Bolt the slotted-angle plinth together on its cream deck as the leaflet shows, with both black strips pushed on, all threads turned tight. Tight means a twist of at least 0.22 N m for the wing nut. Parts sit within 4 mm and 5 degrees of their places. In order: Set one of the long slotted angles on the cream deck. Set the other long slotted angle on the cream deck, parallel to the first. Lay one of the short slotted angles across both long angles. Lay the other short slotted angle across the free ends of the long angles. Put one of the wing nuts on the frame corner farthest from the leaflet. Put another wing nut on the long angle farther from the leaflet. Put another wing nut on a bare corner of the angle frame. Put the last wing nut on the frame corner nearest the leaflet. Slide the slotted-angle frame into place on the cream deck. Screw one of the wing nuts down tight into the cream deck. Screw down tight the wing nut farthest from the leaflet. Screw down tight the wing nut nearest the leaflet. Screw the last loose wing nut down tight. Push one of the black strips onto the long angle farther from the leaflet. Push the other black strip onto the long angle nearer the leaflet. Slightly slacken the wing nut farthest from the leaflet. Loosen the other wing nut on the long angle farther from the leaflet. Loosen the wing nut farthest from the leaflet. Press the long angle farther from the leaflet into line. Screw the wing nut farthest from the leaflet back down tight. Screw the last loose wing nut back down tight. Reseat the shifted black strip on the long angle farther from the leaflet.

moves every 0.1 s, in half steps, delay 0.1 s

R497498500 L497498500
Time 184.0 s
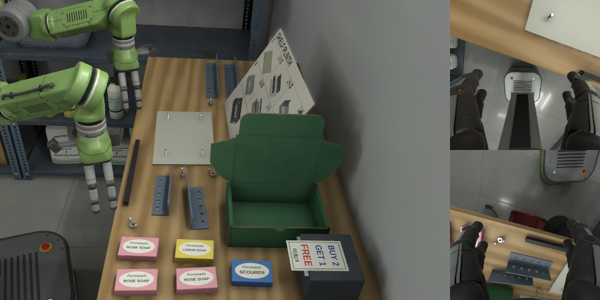C538 R439678440500600500465500594126t518426647i518574647m482574647r482426647e368638460 L437678540500600500536500407126t518574647i518426647m482426647r482574647e362631550

R497492500 L497494500
R499478502e500482500 L497480500e502482501
R499462502e500466500 L497462500e502466501
R496452502e500456500 L499450502e502454501
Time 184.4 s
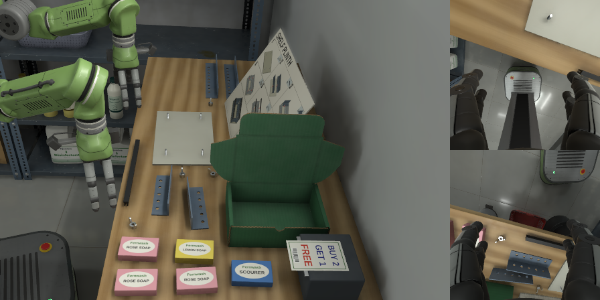C538 R439675440500600500465500594126t518426647i518574647m482574647r482426647e368636459 L437675540500600500536500407126t518574647i518426647m482426647r482574647e362630550

R496450502e500454500 L496450502e502454501
R497454500e500456500 L496456502e500456500
R497468500e500466500 L497470500e500464500
R497486500e500482500 L499486502
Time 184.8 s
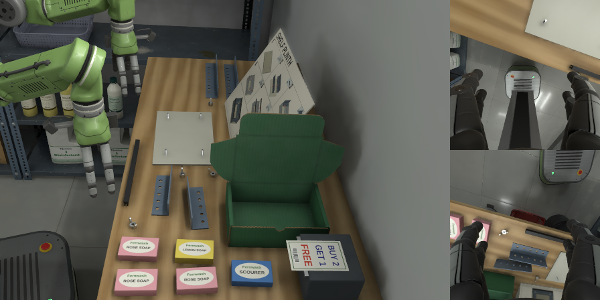C538 R439665440500600500465500594126t518426647i518574647m482574647r482426647e368626459 L437665540500600500536500407126t518574647i518426647m482426647r482574647e362620550

hold
hold
hold
hold
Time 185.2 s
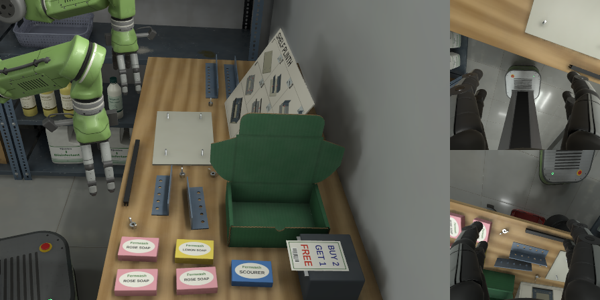C538 R439665440500600500465500594126t518426647i518574647m482574647r482426647e368624460 L437664540500600500536500407126t518574647i518426647m482426647r482574647e362618550

hold
Re504510498 Le502498501
hold
hold
hold
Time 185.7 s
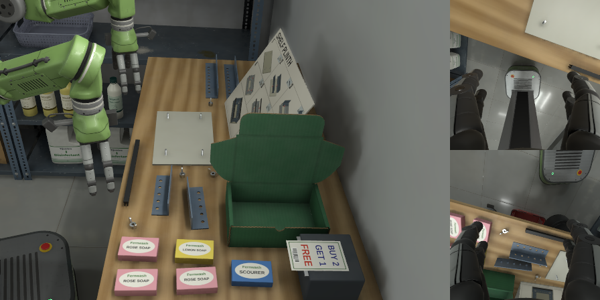C538 R439664440500600500465500594126t518426647i518574647m482574647r482426647e368625459 L437664540500600500536500407126t518574647i518426647m482426647r482574647e362617550

hold
B502499498
B508495492
B519488482
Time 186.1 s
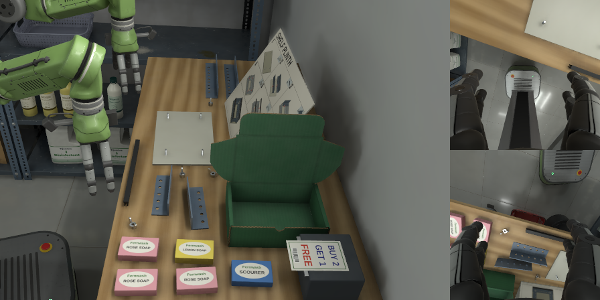C538 R439664439500600500465500594126t518426647i518574647m482574647r482426647e368625459 L438664540500600500535500406126t518574647i518426647m482426647r482574647e362617550

B530481471
B539474461
B545469454
B549466450
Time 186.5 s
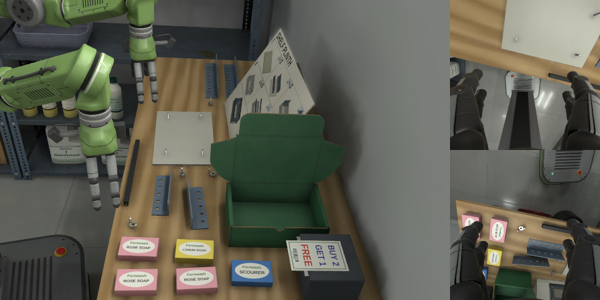C538 R445664428501600500472500596126t518426647i518574647m482574647r482426647e378625453 L452664529501600500528500404126t518574647i518426647m482426647r482574647e379617543

B550466450
B548468452
B543471456
B536475462
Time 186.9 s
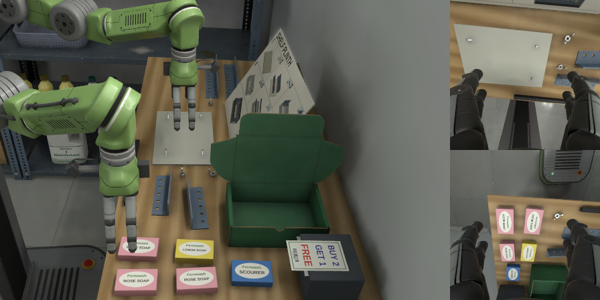C538 R461665401500600500488500599126t518426647i518574647m482574647r482426647e395625439 L484665499500600500512500401126t518574647i518426647m482426647r482574647e409617528

B528481471
B518489482
hold
hold
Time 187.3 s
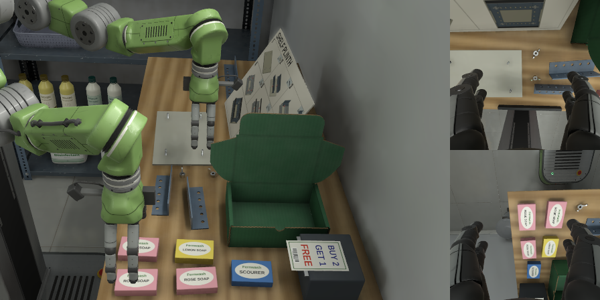C538 R465665388500600501495499600126t518426647i518574647m482574647r482426647e403625429 L495665484500600501505501400126t518574647i518426647m482426647r482574647e425617517

hold
hold
hold
hold
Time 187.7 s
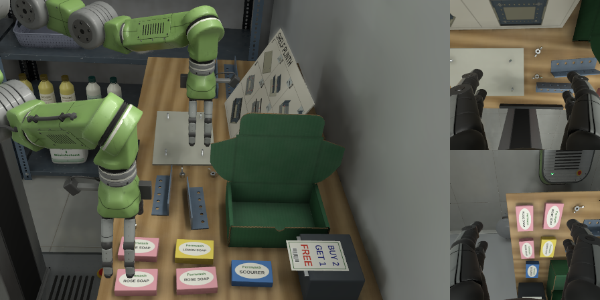C538 R464664389500600500495500600126t518426647i518574647m482574647r482426647e403625429 L493664485500600500505500400126t518574647i518426647m482426647r482574647e425617517

hold
hold
hold
hold
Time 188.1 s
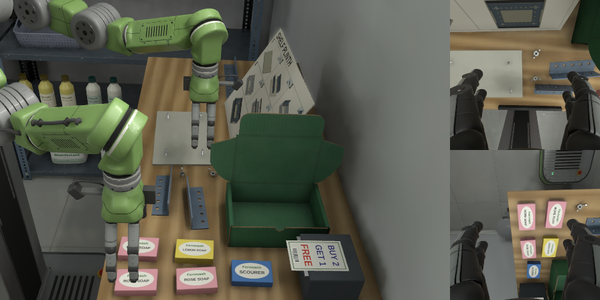C538 R465665388500600500495500600126t518426647i518574647m482574647r482426647e404625429 L495665484500600500505500400126t518574647i518426647m482426647r482574647e426617517

R496496505 L495498506t500499500i500501500m500501500r500499500
R505500507500492500500t500506500i500494500m500494500r500506500 L499500517500494500500t500494500i500506500m500506500r500494500
R513504510500486500500t500512500i500489500m500489500r500511500 L502502532500488500500t500488500i500512500m500512500r500488500
R514504514500482500500t500511500i500489500m500489500r500511500 L503504554500480500500t500489500i500512500m500512500r500488500
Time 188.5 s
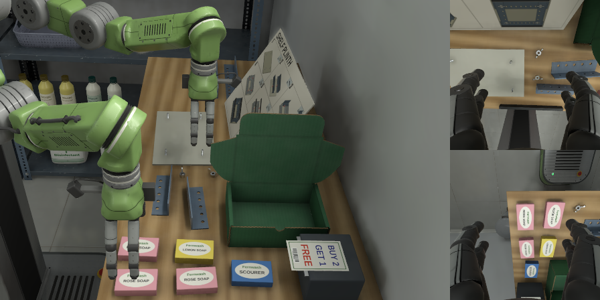C538 R465665389500600500492500600124t518430647i518570647m482570647r482430647e404625429 L494664487500600500508500400124t518570647i518430647m482430647r482570647e425617517

R515502517500480500500t500509499i500489499m500489499r500511499 L502504568500476500500t500491500i500511500m500511500r500489500
R518502522498474499500t500506500i500489500m500489500r500511500 L502504581500472500500t500494500i500511500m500511500r500489500
R522504527498466499500t500505500i500489500m500489500r500511500 L501504588500468500500t500495500i500511500m500511500r500489500
R525506530500462500500t500505500i500488500m500488500r500512500 L502506591500466500500t500495500i500511500m500511500r500489500
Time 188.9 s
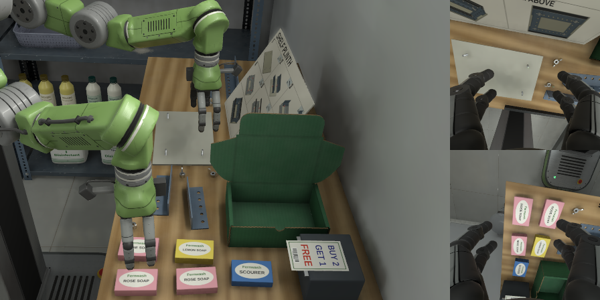C538 R469666392500600500478500598099t518441647i518557647m482557647r482443647e405625429 L495665499500600500523500403099t518559647i518443647m482443647r482557647e423619523

R525508530501462498500t500507500i500489500m500489500r500511500 L503506592500466500500t500493500i500511500m500511500r500489500
R525506533501462498500t500508500i500489500m500489500r500511500 L505506593502466501500t500492500i500511500m500511500r500489500
R524506537500460500500t500509500i500488500m500488500r500512500 L505506593503466500500t500491500i500511500m500511500r500488500
R522506540498460499500t500509500i500488500m500488500r500512500 L504508595503466500500t500491500i500512500m500512500r500488500
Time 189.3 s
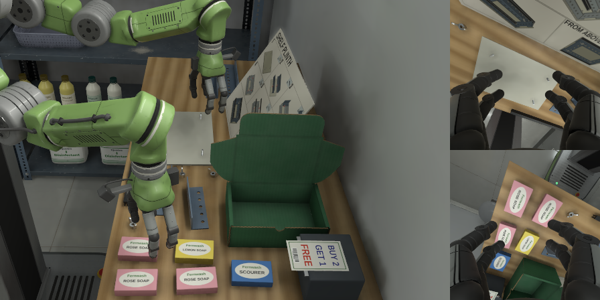C538 R475667398500600500452500588078t518449647i518544647m482544647r482456647e407625429 L496667518500600499547499412078t518551647i518457647m482457647r482543647e422621529

R520506542500460497500t500509500i500488500m500488500r500512500 L502506594500466500500t500491500i500512500m500512500r500488500
R516506544501460498500t500508500i500488500m500488500r500512500 L502504594500466500500t500492500i500512500m500512500r500488500
R515504545500460500500t500511500i500495500m500495500r500505500 L504506595501466498500t500489500i500506500m500506500r500494500
R517504547500458500500t500512500i500494500m500494500r500506500 L505506593503466500500t500488500i500506500m500506500r500494500
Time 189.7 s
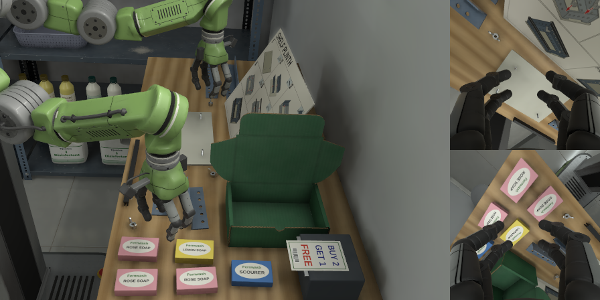C538 R480669408500600500426500567050t518462647i518528647m482528647r482472647e408626430 L498668541500600499569500428050t518538647i518472647m482472647r482528647e422622535

R517504547500458500500t500512500i500496500m500496500r500504500 L503504592503466500500t500488500i500504500m500504500
R515506545501460498500t500503499i500493498m500493498r500507498 L503506592500466500500t500497499i500508498m500508498r500492498
R515506545501460498500t500511497i500481494m500481494r500519494 L503506592500466500500t500489496i500520493m500520493r500481493
R515506545500460500500t500504500i500499500m500499500r500501500 L503504592501466498500t500497499i500502499m500502499r500498499
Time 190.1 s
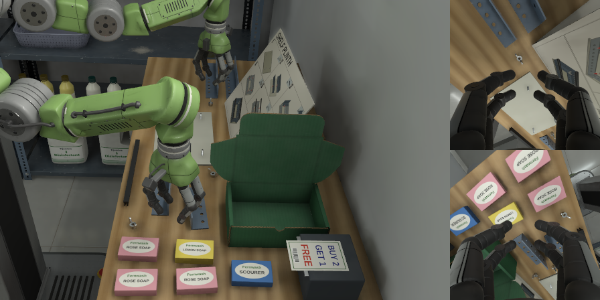C538 R484670418500600500409500541032t518473646i518521646m482521646r482478646e410625432 L499670560500600499585500448032t518527646i518479646m482479646r482521646e425623542

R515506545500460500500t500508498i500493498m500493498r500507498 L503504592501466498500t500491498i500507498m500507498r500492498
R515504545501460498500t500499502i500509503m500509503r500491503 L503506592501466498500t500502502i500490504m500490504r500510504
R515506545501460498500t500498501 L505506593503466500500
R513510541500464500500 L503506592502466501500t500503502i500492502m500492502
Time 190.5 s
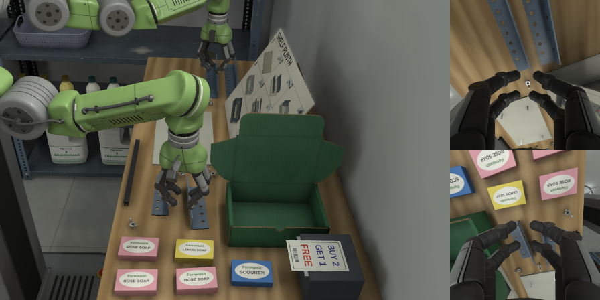C538 R488672428500600500401500513022t518479646i518518645m482518645r482482645e412625433 L500672580500600499596500471022t518521646i518483645m482483645r482517645e430622550

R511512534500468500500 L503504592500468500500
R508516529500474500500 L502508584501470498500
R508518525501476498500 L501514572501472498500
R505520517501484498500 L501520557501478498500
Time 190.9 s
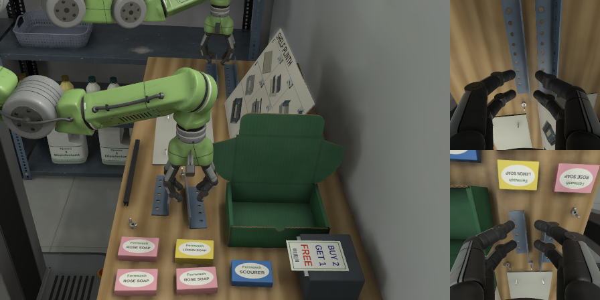C538 R491675435500600499400500490029t518477647i518522647m482522647r482478647e414625435 L502674599500600499600500494029t518523647i518477646m482477646r482523647e435620559

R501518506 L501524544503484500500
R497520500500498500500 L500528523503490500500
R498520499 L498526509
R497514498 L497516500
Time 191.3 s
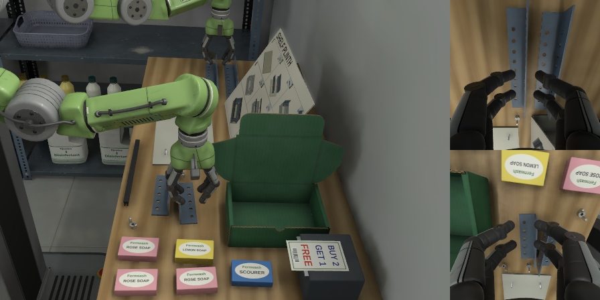C538 R491679437500600499401500485029t518477647i518522647m482522647r482478647e414627435 L502680607500600499600500505029t518523647i518477646m482477646r482523647e438620565

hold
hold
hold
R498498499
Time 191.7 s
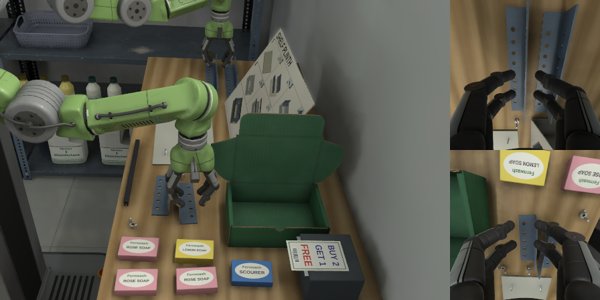C538 R491681437500600499401500485029t518477647i518522647m482522647r482478647e414628435 L502681607500600500600500504029t518523647i518477646m482477646r482523647e438621565

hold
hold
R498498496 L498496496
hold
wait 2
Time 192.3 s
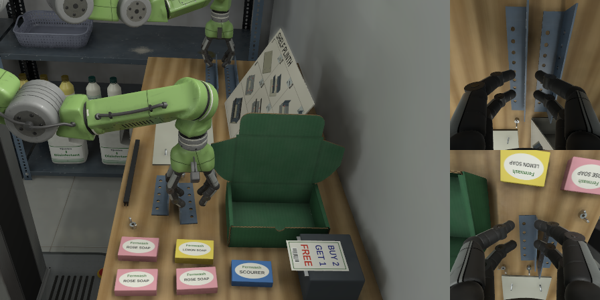C538 R491680436500600499401500485029t518477647i518522647m482522647r482478647e414628435 L502681607500600500600500504029t518523647i518477646m482477646r482523647e437621565

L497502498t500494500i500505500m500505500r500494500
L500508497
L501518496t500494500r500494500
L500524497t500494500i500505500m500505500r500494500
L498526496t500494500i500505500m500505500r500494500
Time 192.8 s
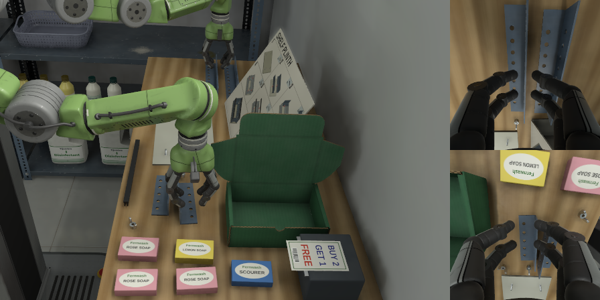C538 R491680436500600499401500485029t518477647i518522647m482522647r482478647e414628435 L503683607500600500600500504019t518517647i518481646m482481646r482517647e438622565

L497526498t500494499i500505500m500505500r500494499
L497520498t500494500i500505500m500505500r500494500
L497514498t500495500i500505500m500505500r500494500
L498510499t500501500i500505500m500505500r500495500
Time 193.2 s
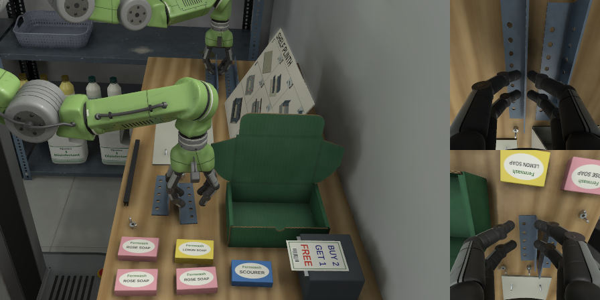C538 R491680436500600499401500485029t518477647i518522647m482522647r482478647e414628435 L502689607500600500600500504007t518510646i518487647m482487647r482511647e438624565

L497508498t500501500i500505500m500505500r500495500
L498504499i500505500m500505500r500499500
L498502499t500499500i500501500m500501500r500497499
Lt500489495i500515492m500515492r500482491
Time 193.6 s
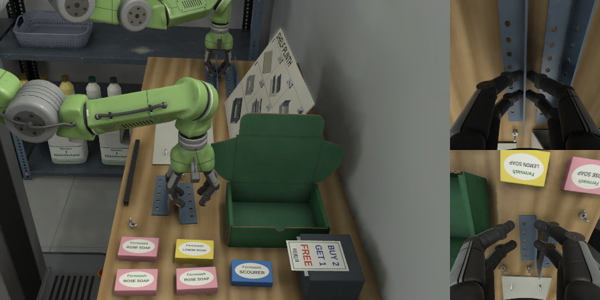C538 R491680436500600499401500485029t518477647i518522647m482522647r482478647e414628435 L503690606500600500600500504003t518510647i518491647m482491647r482508648e438625565

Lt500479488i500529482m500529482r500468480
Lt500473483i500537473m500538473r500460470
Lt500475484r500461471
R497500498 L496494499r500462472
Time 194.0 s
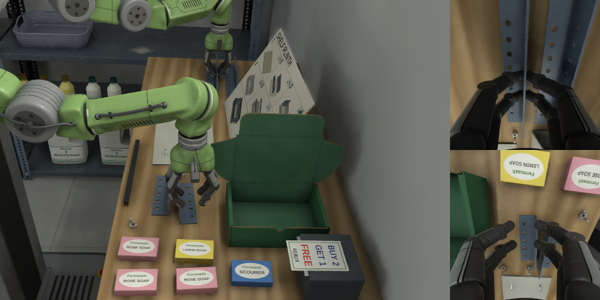C538 R491680436500600499401500485029t518477647i518522647m482522647r482478647e414628435 L503691607500600500600500504000t518506645i518493646m482493646r482506646e438625565

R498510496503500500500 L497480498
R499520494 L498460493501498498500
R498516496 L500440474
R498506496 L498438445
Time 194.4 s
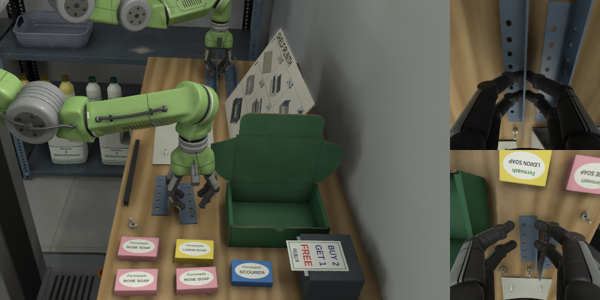C538 R491683436500600500401500485029t518477647i518522647m482522647r482478647e414629435 L503688606500600500600500505000t518506645i518493646m482493646r482505646e437624564

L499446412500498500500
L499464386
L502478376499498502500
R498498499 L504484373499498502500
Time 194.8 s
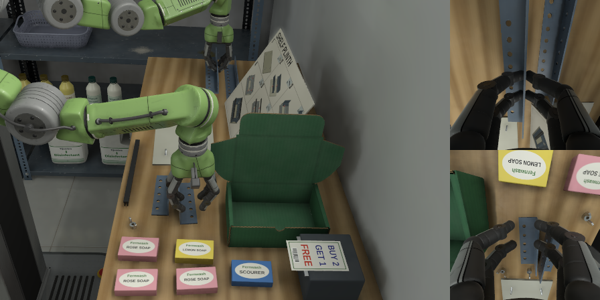C538 R491684436500600500401500485029t518477647i518522647m482522647r482478647e414629435 L502678590501600500600499506000t518506645i518493646m482493646r482505646e433625555

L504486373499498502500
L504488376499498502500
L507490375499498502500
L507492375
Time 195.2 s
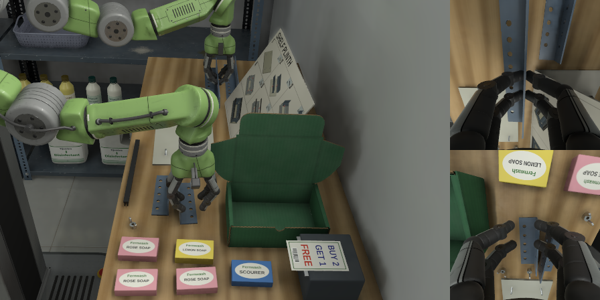C538 R492684436500600500401500485029t518477647i518522647m482522647r482478647e414629435 L503676564501600501600499508000t518506645i518493646m482493646r482505646e430628544

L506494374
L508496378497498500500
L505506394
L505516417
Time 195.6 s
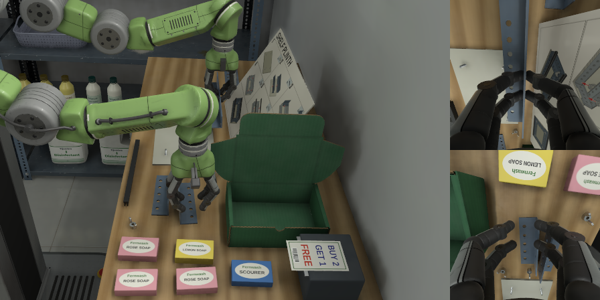C538 R491683436500600500401500485029t518477647i518522647m482522647r482478647e414629435 L505675538500600500600500509000t518506645i518493646m482493646r482505646e430629535

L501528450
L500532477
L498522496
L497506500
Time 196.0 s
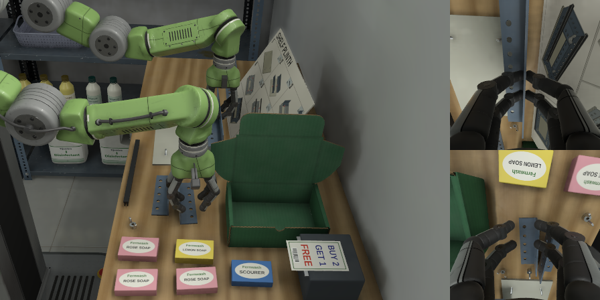C538 R492684436500600501401500485029t518477647i518522647m482522647r482478647e414629435 L506681526500600500600500509000t518506645i518493646m482493646r482505646e430632531

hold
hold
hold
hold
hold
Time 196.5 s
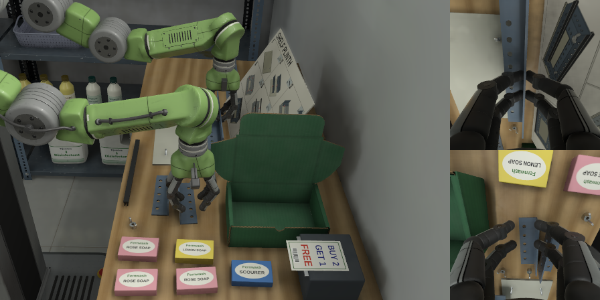C538 R491684436500600501401500485029t518477647i518522647m482522647r482478647e414629435 L506682526500600499600500509000t518506645i518493646m482493646r482505646e430633531

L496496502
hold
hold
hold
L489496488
